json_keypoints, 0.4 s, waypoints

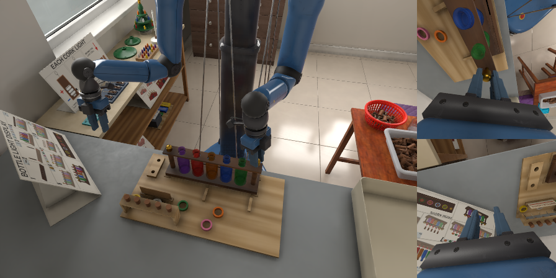R 399 -429 197, 21 1 -98, -1 100 0, 33. L 394 161 173, 9 15 -98, -87 50 0, 21. Base. Camera 936 157 855, -65 -20 -74, -26 96 -3
{"right": {"points": [374.6, -429.3, 314.2, 399.5, -455.2, 196.7, 399.2, -402.0, 196.9]}, "left": {"points": [383.4, 142.6, 291.6, 376.0, 171.0, 173.4, 411.6, 150.6, 173.4]}, "base": [0.0, 0.0, 0.000]}

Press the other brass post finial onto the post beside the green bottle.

{"left": {"points": [383.0, 143.5, 280.7, 384.7, 166.6, 162.6, 402.1, 156.7, 162.6]}, "base": [0.0, 0.1, 0.000]}
